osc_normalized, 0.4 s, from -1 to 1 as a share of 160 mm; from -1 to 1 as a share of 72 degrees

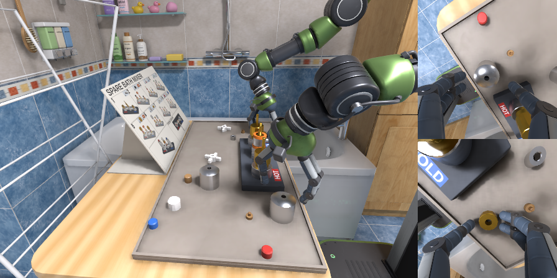R 496 -217 34, -1 0 -100, 84 -54 0, 42, tips 0 -30 145, 12 29 147, -12 28 146. L 495 220 92, 0 0 -100, 85 -53 0, 74, tips 0 46 145, 12 -45 146, -12 -45 147. Base. Camera 606 650 406, 11 -90 -43, -99 -11 -3

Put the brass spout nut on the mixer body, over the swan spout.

[0.002, 0.001, -0.012, 0.000, 0.000, 0.000, 0.57, 0.000, 0.034, 0.000, 0.000, -0.041, 0.000, 0.000, -0.040, 0.000, 0.000, 0.000, 0.000, 0.000, 0.000, 0.000, -0.17, 0.000, 0.000, 0.000, 0.000, 0.000, 0.000, 0.000, 0.000, 0.000, 0.000, 0.000, 0.000]
